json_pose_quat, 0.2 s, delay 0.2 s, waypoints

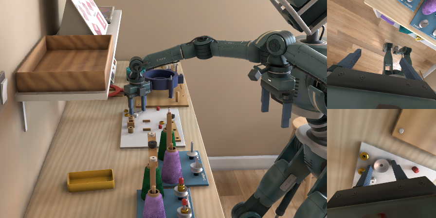R 516 -557 23, 0 0 -100, -93 -37 0, 54. L 307 286 301, 0 0 -100, 0 -100 0, 110. Base. Camera 962 1451 830, -25 -90 -36, -96 27 0
{"right": {"position": [0.516, -0.557, 0.023], "rotation": [0.001, -0.826, 0.563, 0.000], "gripper": 0.054}, "left": {"position": [0.307, 0.286, 0.301], "rotation": [0.000, 1.000, 0.000, 0.000], "gripper": 0.110}, "base": [0.000, 0.000, 0.000]}

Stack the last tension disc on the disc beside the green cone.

{"right": {"rotation": [0.001, -0.827, 0.563, 0.000], "gripper": 0.033}, "left": {"position": [0.307, 0.285, 0.301]}, "base": [0.000, -0.001, -0.001]}
